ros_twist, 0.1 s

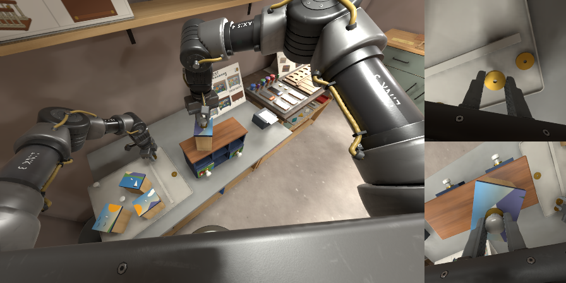R 536 -3 369, 1 0 -100, -32 95 0, 26. L 582 302 54, 1 0 -100, 100 0 1, 31. Base. Camera 123 -7 795, 59 -5 -81, -8 -100 0

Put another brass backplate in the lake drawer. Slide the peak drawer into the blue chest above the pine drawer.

right_twist: {linear: {x: 0.000, y: 0.000, z: 0.000}, angular: {x: 0.01, y: -0.03, z: -2.06}}
right_gripper: {position: 0.000}
left_twist: {linear: {x: -0.119, y: 0.040, z: 0.216}, angular: {x: -0.02, y: -0.02, z: 1.59}}
left_gripper: {position: 0.000}
cmd_vel: {linear: {x: 0.000, y: 0.000}, angular: {z: 0.00}}
